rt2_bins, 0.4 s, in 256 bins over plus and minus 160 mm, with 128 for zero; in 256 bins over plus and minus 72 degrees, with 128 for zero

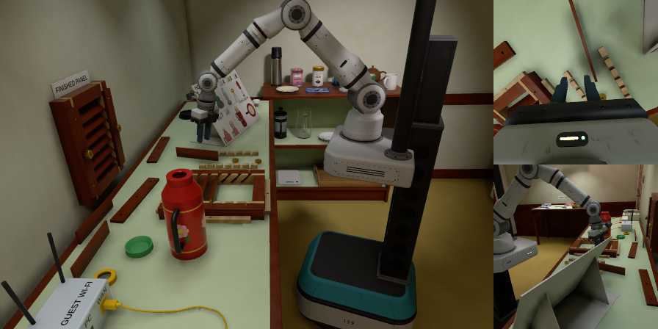R 625 258 913, 15 6 -99, -19 -98 -9, 32. Base. Camera -11 1323 1401, 35 -82 -44, -92 -38 -3

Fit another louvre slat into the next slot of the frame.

0 170 107 132 124 140 150 181 128 128 128
